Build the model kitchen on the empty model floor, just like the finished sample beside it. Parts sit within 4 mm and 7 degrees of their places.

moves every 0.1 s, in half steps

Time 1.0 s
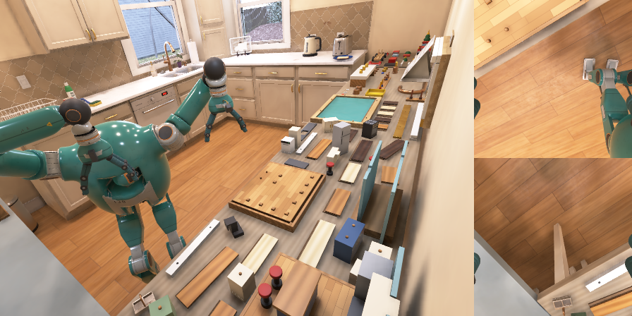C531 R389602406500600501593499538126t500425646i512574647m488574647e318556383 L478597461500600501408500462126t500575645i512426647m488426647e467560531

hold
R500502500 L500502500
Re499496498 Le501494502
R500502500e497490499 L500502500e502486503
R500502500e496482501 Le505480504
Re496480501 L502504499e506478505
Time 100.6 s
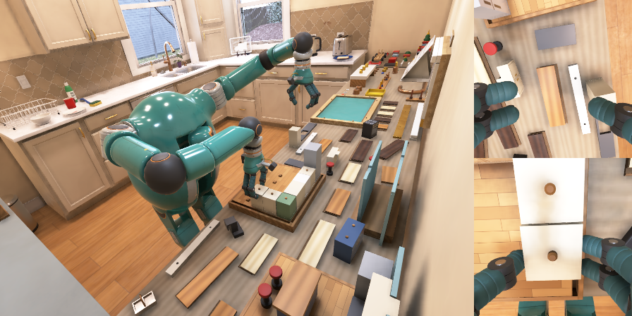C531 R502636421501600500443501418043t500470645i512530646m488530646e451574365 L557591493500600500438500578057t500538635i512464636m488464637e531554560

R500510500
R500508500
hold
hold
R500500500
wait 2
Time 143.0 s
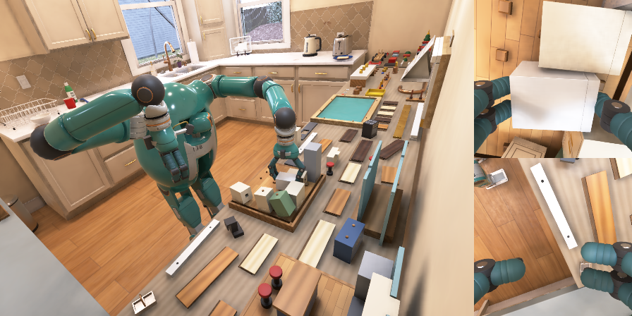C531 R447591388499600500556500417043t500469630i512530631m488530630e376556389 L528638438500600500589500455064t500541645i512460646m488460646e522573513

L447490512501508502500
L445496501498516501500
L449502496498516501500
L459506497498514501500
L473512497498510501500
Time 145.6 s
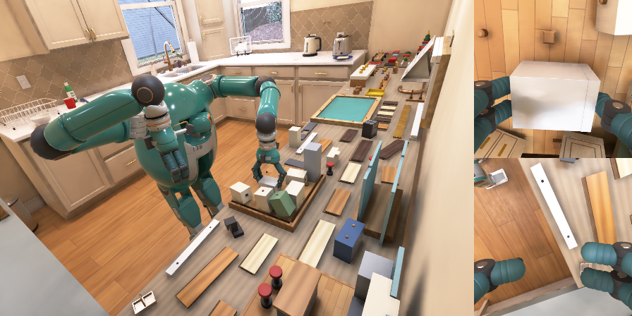C531 R447591388499600500556500417043t500469630i512530631m488530630e376556389 L513642439499600499582500443067t500543645i512459647m488459646e523574514

Lt500502500i500497500m500497500
Lt500503500i500496500m500496500
Lt500507500i500493500m500493500
hold
hold
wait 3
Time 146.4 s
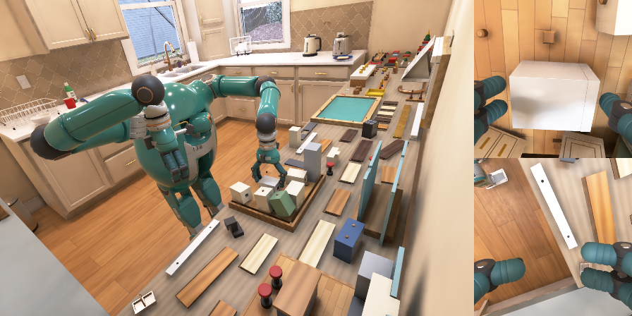C531 R447591388499600500556500417043t500469630i512530631m488530630e376556389 L513642439499600499582500443082t500550645i512451647m488451646e523574514

L500486500
L498472501t500494500i500504500m500505500
L498466501499504498500t500493500i500505500m500506500
L497472502498510497500
L493482505494526492500i500505500m500505500
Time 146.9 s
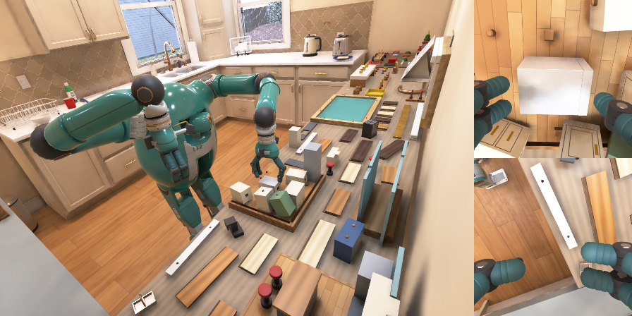C531 R447591388499600500556500417043t500469630i512530631m488530630e376556389 L513636440500600498580499440072t500545645i512455647m488456646e524570515

L490494507491546484500i500504500
L485500510492564474500t500498500
L479502512493578466500t500496500i500502500m500503500
L477500513496582459500t500499500i500501500m500501500
L479500515499584457500
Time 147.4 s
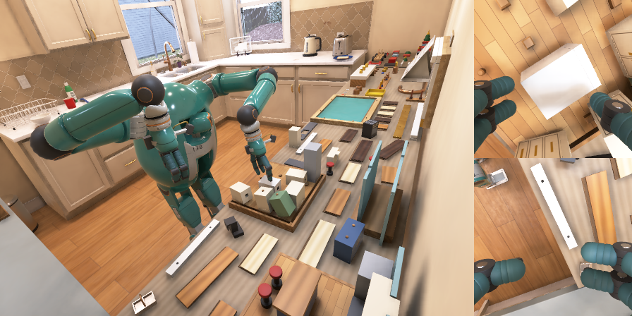C531 R447591388499600500556500417043t500469630i512530631m488530630e376556389 L509635442521597485527479406065t500541645i512459647m488460646e526565519

L479500515505584455500
L477502513510578454500
L479502512513570455500
L482502510513558459500e481470484
L488502508510542469500
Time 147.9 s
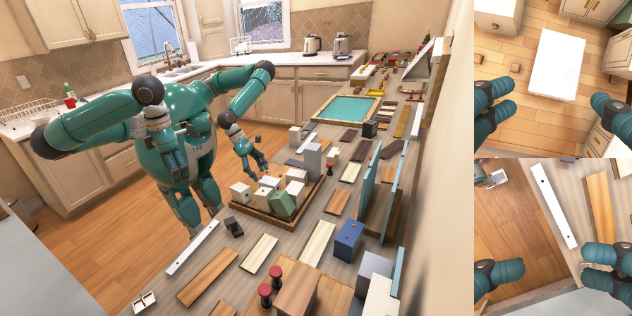C531 R447591388499600500556500417043t500469630i512530631m488530630e376556389 L504635445543585469453492412066t500542645i512459647m488460646e523557517

L493500505506524481500
L497500502504510492500
hold
L500502500500500500500
hold
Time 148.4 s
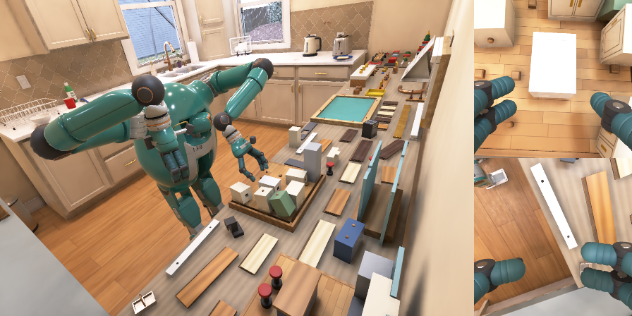C531 R447591388499600500556500417043t500469630i512530631m488530630e376556389 L503635446547582466442500418066t500542645i512459647m488460646e521556516

hold
L508510497
L514522493
L515526490
L515526490t500497500i500503500m500502500
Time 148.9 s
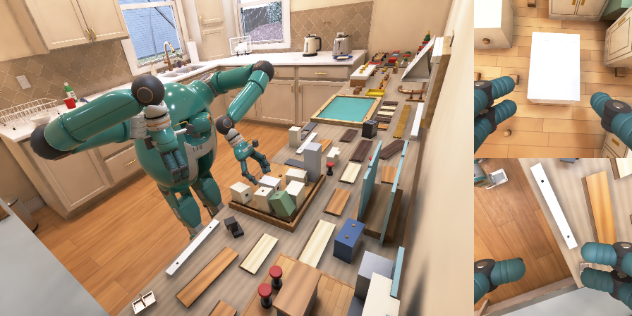C531 R447591388499600500556500417043t500469630i512530631m488530630e376556389 L506639444547582467443499418066t500542645i512459647m488460646e522559516

L515524490t500495500m500503500
L515526490t500497500m500502500
L515526490t500495500i500504500m500504500
L513524491499500498500t500501500i500501500m500501500
L508514494t500501500
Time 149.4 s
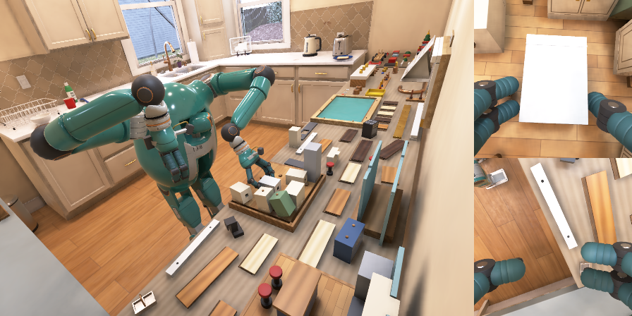C531 R447591388499600500556500417043t500469630i512530631m488530630e376556389 L510646442547581466443499418057t500537645i512463647m488463646e522564515

Lm500499500
hold
Lt500496500i500504500m500504500
Lt500495500i500505500m500505500
Li500505500
Lt500495500i500505500m500505500
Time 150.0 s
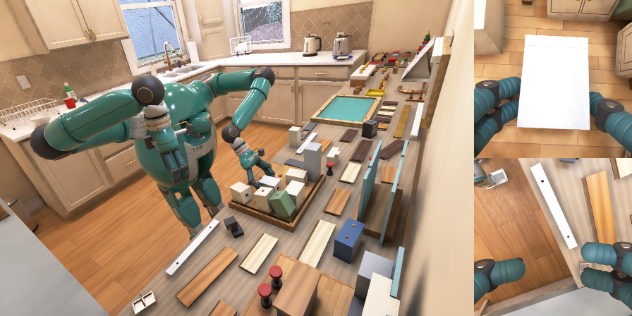C531 R447591388499600500556500417043t500469630i512530631m488530630e376556389 L510646441547581466443499418052t500535645i512466647m488466646e522564514

Lt500495500i500505500m500505500
Lt500495500i500505500m500505500
Lt500496499i500503499m500503499
Lt500487497i500509498m500509498
Lt500479494i500515496m500515497
Li500515496m500515497
Li500516496m500516496
Lt500482495m500515497
Lt500483495i500515497m500514497
L500498500t500484496i500514497m500513497
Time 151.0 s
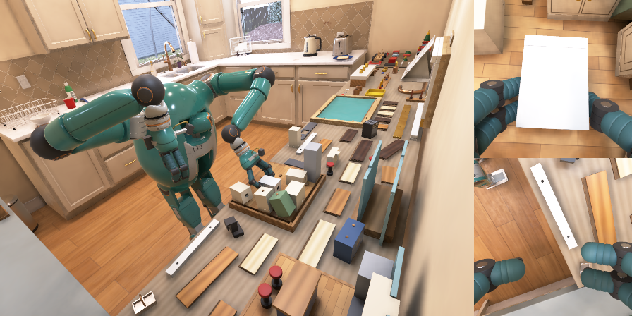C531 R447591388499600500556500417043t500469630i512530631m488530630e376556389 L510646441547581466443499418044t500531645i512470646m488470646e522564514

L500486500498498501500i500513497
L502470499495494506500
L503448501484484516500t500485496
L503436501469472526500
L506448501458456541500e534498559
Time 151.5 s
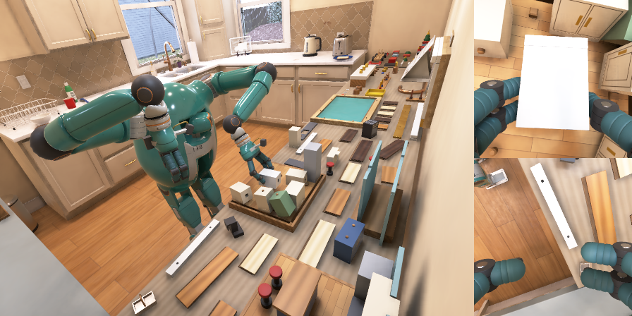C531 R447591388499600500556500417043t500469630i512530631m488530630e376556389 L510636441543582461454483413044t500531645i512470646m488469646e526561521

L507470500450446554500e541526567
L507488500448442562500e542550571
L508500502449438567500e538566573
L508498502452438572500
L506502501456442574500
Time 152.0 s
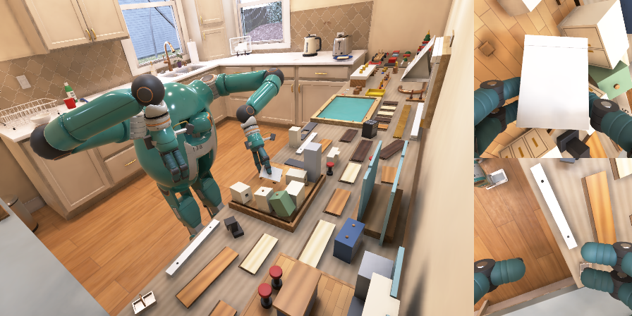C531 R447591388499600500556500417043t500469630i512530631m488530630e376556389 L511632441521578441528438427044t500531645i512469646m488469646e536574540

L508504502460444579500e516578569
L507502500463446581500
L507502500468448585500
L506506501472454583500e494574555
L506516501478462571500
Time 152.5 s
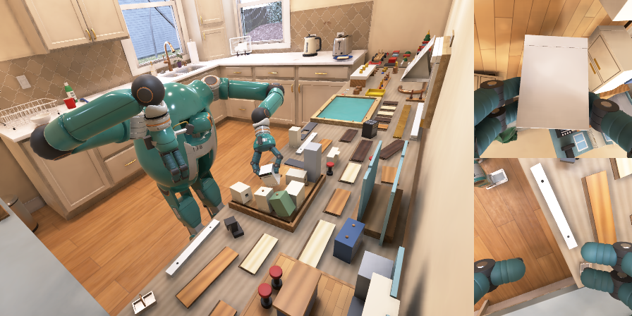C531 R447591388499600500556500417043t500469630i512530631m488530630e376556389 L513632440499564423593472475044t500531645i512469646m488470646e538595557

L506528501484472557500
L503532501491484536500
L500528500497494517500
L497516499499498506500
hold
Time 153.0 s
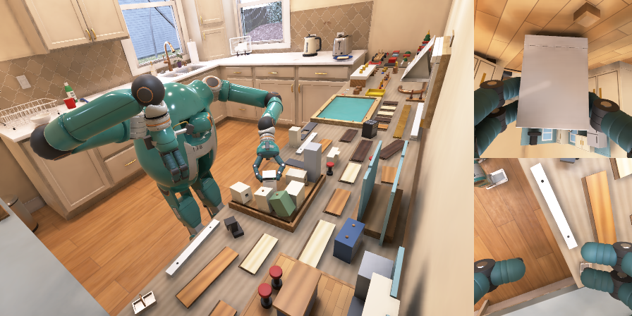C531 R447591388499600500556500417043t500469630i512530631m488530630e376556389 L513639440492556418600501491044t500531645i512470646m488470646e535606562

L500500500
hold
hold
L500504500
L499506498499500498500
L499510498
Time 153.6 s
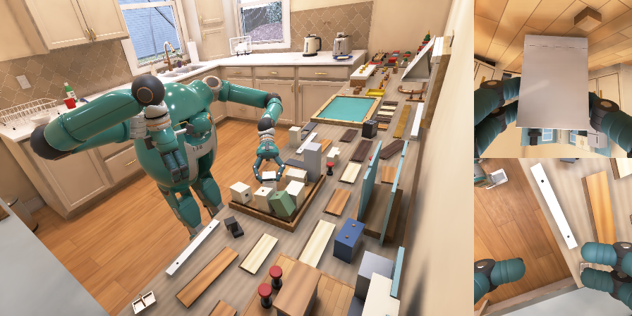C531 R447591388499600500556500417043t500469630i512530631m488530630e376556389 L513640440492556417600500491044t500531645i512470646m488470646e535607562

L500510500
L500510500
L500500500
L499498503
hold
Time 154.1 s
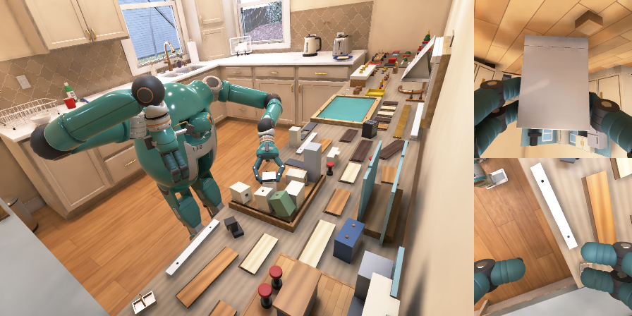C531 R447591388499600500556500417043t500469630i512530631m488530630e376556389 L513640440492556417600500491044t500531645i512470646m488470646e534608562

hold
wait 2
Lt500489498i500508499m500508499
Lt500497500i500502500m500502500
Lt500501500i500499500m500499500
Lt500502500i500498500m500498500
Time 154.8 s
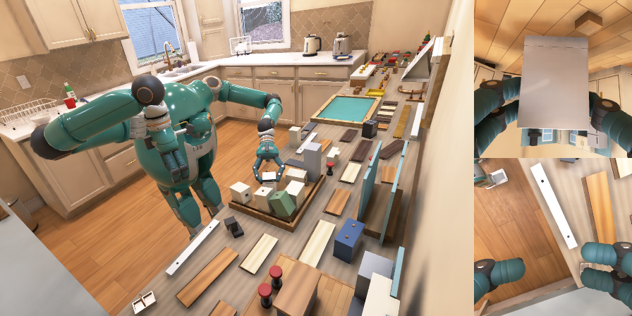C531 R447591388499600500556500417043t500469630i512530631m488530630e376556389 L513640440492556417600500491047t500533646i512469647m488469647e534608562

Lt500503500i500497500m500497500
Lt500504500i500496500m500496500
Lt500508500i500492500m500492500
hold
hold
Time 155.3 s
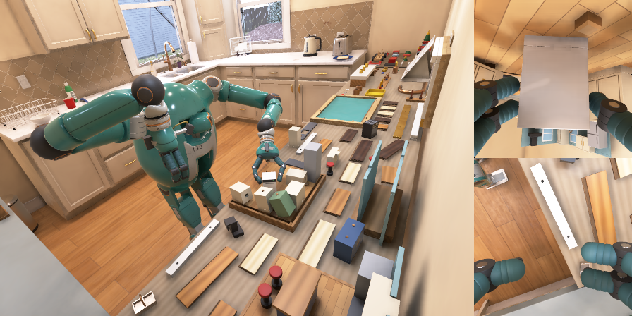C531 R447591388499600500556500417043t500469630i512530631m488530630e376556389 L513640440492556417600500491061t500540646i512462647m488462647e534608562

Lm500497500
hold
Li500499500
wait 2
L500496507
L501488516
L502480528
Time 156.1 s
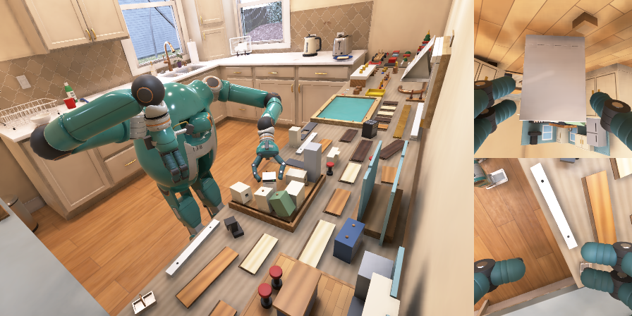C531 R447591388499600500556500417043t500469630i512530631m488530630e376556389 L513638443492556417600500491065t500542646i512459647m488459647e535607563

L502476535
L503476537
L504476534
L505474521503504493500
L506472508505508482500e511460498
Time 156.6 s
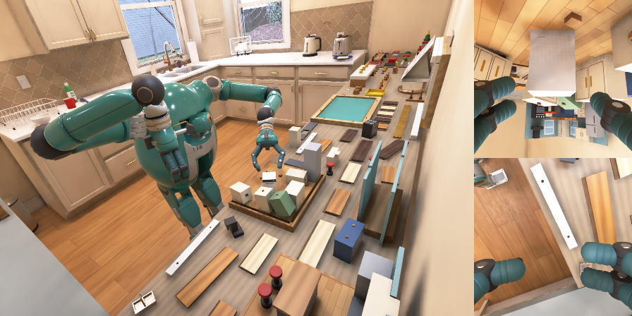C531 R447591388499600500556500417043t500469630i512530631m488530630e376556389 L514631451493557418599496489065t500542646i512459647m488459647e536602572

L507474500511516466500e515446483
L512480499516524450500
L517488500523534438500
L520494501528540432500
L522496500532546430500e504432453
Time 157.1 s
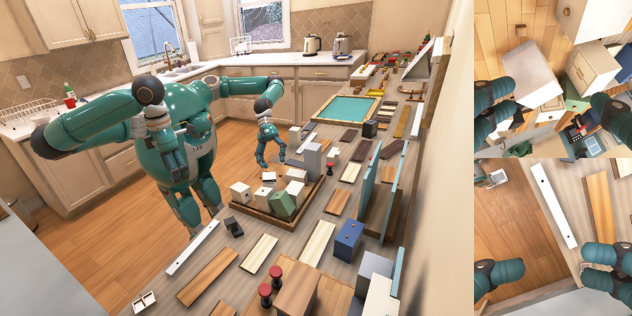C531 R447591388499600500556500417043t500469630i512530631m488530630e376556389 L519628451506572431576452457065t500542646i512459647m488459647e539586564

L520498498533548431500e500432451
L520496498537550433500
L519498499541552436500
L520498501542554442500
L520500501546556444500
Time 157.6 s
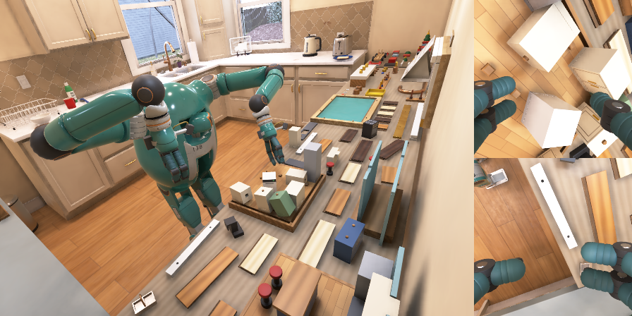C531 R447591388499600500556500417043t500469630i512530631m488530630e376556389 L525628451525584452510449415065t500542646i512459647m488459647e538570550

L519500499549556447500
L519502499549556452500
L517514500545550459500e482468449
L514526500539542468500
L510528500529530478500
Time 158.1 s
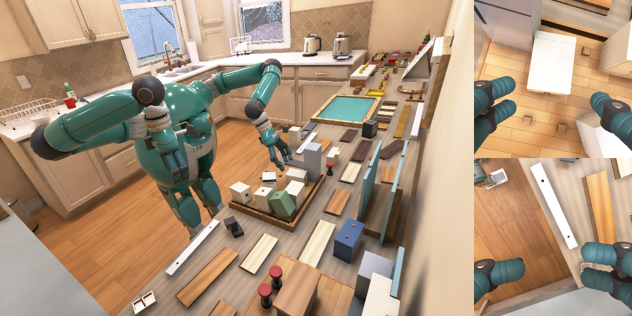C531 R447591388499600500556500417043t500469630i512530631m488530630e376556389 L530632452541587472455493411065t500542646i512459647m488459647e533561536

L507520500518518488500
L503512501508508494500
L500504500
L499500498500500500500
hold
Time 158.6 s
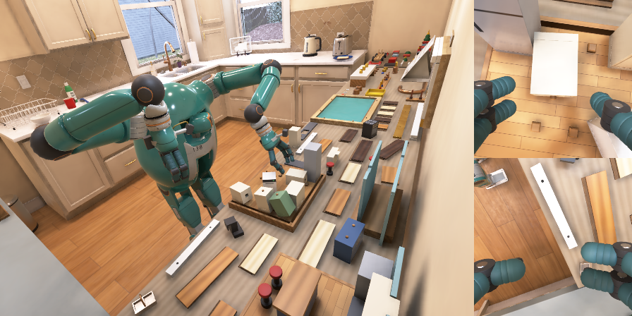C531 R447591388499600500556500417043t500469630i512530631m488530630e376556389 L531634452543587475450500413065t500542646i512459647m488459647e532561533

L500500500
L502502499
L505512497
L510522493
L514528493
L514528493t500497500i500503500m500503500
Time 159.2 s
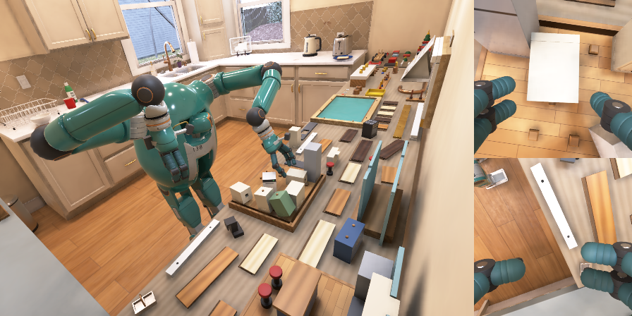C531 R447591388499600500556500417043t500469630i512530631m488530630e376556389 L532637451543587475450500413065t500542646i512459647m488459647e532564532

L513528494t500496500
L512528492499502498500t500497500
L513528491t500495500i500504500m500504500
L514524493t500500499i500501500m500501500
L508516497t500501500
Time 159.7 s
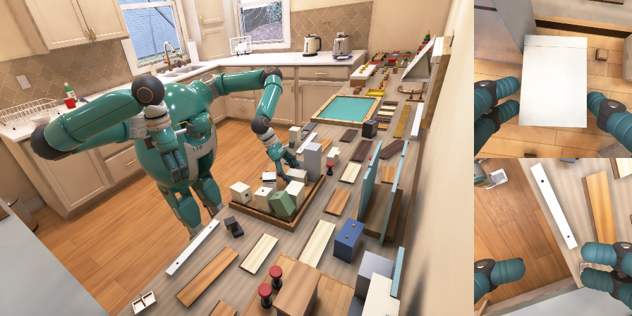C531 R447591388499600500556500417043t500469630i512530631m488530630e376556389 L536645448544586474450500414057t500537646i512463647m488463647e533569531

L502506499t500502500i500499500m500499500
hold
Lt500496500i500504500m500504500
Lt500495500i500505500m500505500
Lt500495500
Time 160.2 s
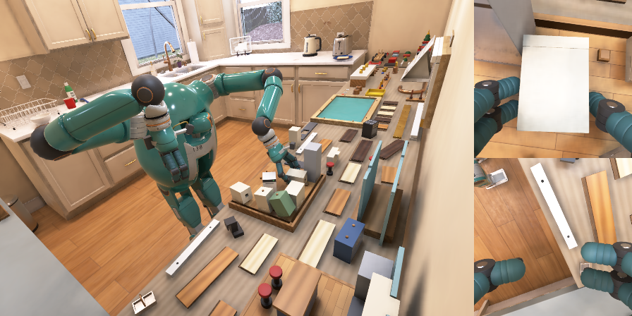C531 R447591388499600500556500417043t500469630i512530631m488530630e376556389 L537646448544586474449500414053t500536645i512466647m488466647e533570530

Lt500495500i500505500m500505500
Lt500495500i500505500m500505500
Lt500498500i500501500m500501500
Lt500492498i500506499m500506499
Lt500483495i500512497m500512497
Lt500478494i500517496m500516496
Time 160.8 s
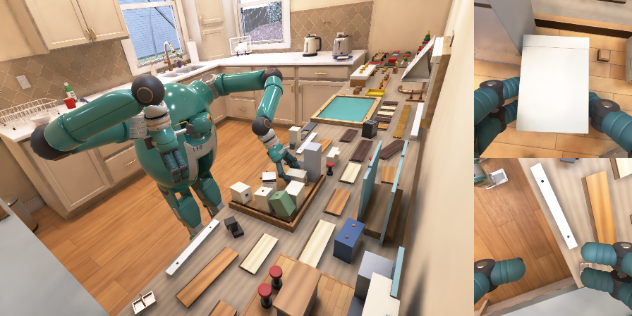C531 R447591388499600500556500417043t500469630i512530631m488530630e376556389 L537646448544586474449500414045t500531645i512469647m488469646e533570530

Lt500481494i500515496
Li500516496
Lt500482495
Lt500483496i500515497m500514497
L500498500t500484496i500514497
L497494499
L494486502m500513497
L489478505t500484496i500513497
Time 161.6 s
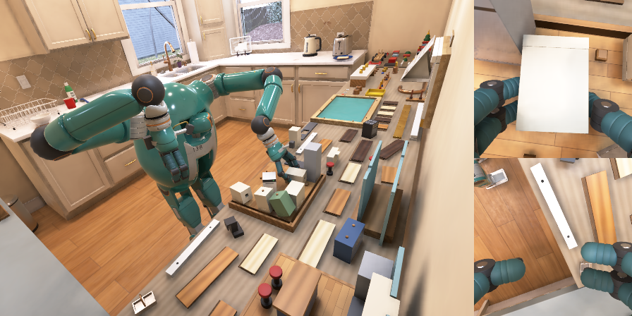C531 R447591388499600500556500417043t500469630i512530631m488530630e376556389 L536644449544586474449500414044t500531645i512469646m488469646e533569531

L482470510
L477466516
L475464520
L481466515498500501500
L490468510495502506500
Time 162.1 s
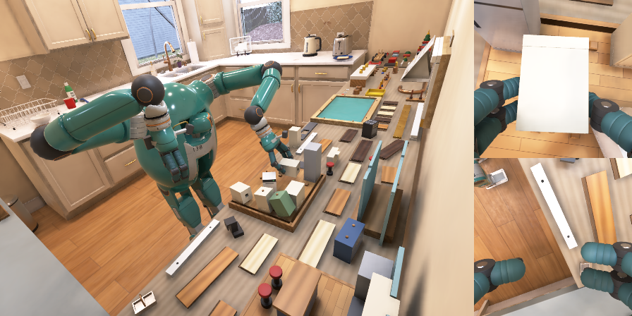C531 R447591388499600500556500417043t500469630i512530631m488530630e376556389 L531635452543586473449498414044t500531645i512469646m488469646e533563534

L493474507488504511500e510486539
L494482512479504515500e514494556
L494492516467488525500
L496498519460470537500
L498502521455452548500
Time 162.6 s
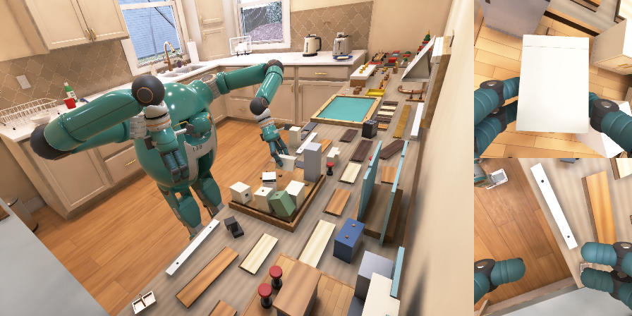C531 R447591388499600500556500417043t500469630i512530631m488530630e376556389 L529632456527584454466463413044t500531645i512469646m488469646e537565550

L501502519452440557500
L503502522455438565500
L507500524457438568500e501544582
L510502525459440572500e496540578
L513502525463442577500e491540579
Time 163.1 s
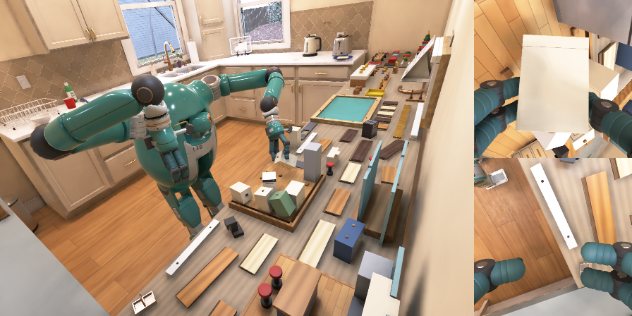C531 R447591388499600500556500417043t500469630i512530631m488530630e376556389 L530632462509573432548437439044t500531645i512469646m488469646e539578572

L515502526467446579500e487538572
L518500526469450582500e482530569
L519504528473454581500e481524561
L521506527476458577500e482520551
L518516522481470561500
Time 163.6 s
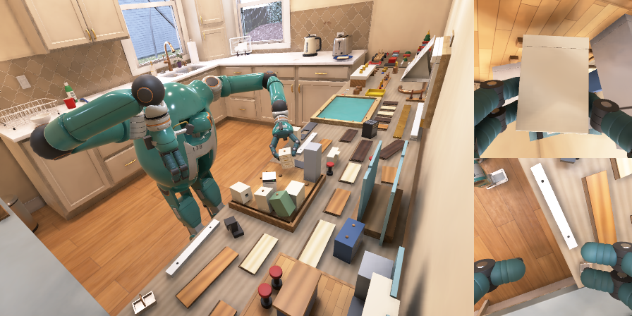C531 R447591388499600500556500417043t500469630i512530631m488530630e376556389 L534633468494555416598486484044t500531645i512469646m488469646e535586590

L516524516488482542500
L508530509494492523500
L503528505
L500518500498500501500
L500506500
